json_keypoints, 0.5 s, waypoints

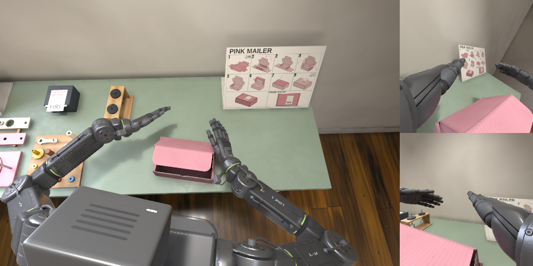R 428 -81 237, 31 73 -61, 89 0 45, 25, tips 46 87 63, 23 120 81, 3 129 86, -15 122 82, -34 103 72. L 454 80 248, -18 -84 -52, -97 24 -6, 25, tips 47 -87 62, 22 -120 82, 3 -129 85, -15 -122 81, -33 -103 72. Base. Camera 130 -103 1042, 39 6 -92, 14 -99 0
{"right": {"points": [391.3, -168.6, 310.9, 408.2, -81.5, 227.1, 448.2, -81.4, 247.3], "thumb": [46.4, 87.2, 62.6], "index": [22.7, 120.4, 81.2], "middle": [3.4, 128.7, 85.7], "ring": [-15.1, 121.5, 81.7], "little": [-33.9, 103.1, 71.7]}, "left": {"points": [475.5, 180.2, 310.0, 432.7, 85.4, 246.2, 475.9, 74.5, 249.0], "thumb": [46.8, -87.3, 62.5], "index": [22.0, -120.2, 81.7], "middle": [3.2, -128.7, 85.2], "ring": [-15.3, -121.8, 81.5], "little": [-33.1, -102.9, 72.0]}, "base": [0.0, 0.0, 0.000]}

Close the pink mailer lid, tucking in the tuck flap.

{"right": {"points": [269.3, -60.0, 297.1, 299.5, -29.3, 182.9, 334.9, -13.8, 205.1], "thumb": [46.2, 87.7, 62.9], "index": [22.7, 120.5, 81.1], "middle": [3.5, 128.4, 85.7], "ring": [-15.3, 121.8, 81.6], "little": [-33.8, 102.5, 71.7]}, "left": {"points": [488.7, 108.0, 241.8, 409.6, 64.8, 159.5, 442.8, 35.4, 155.2], "thumb": [46.4, -87.4, 62.4], "index": [22.0, -119.7, 82.5], "little": [-33.3, -102.5, 72.1]}, "base": [-0.2, -0.1, 0.000]}
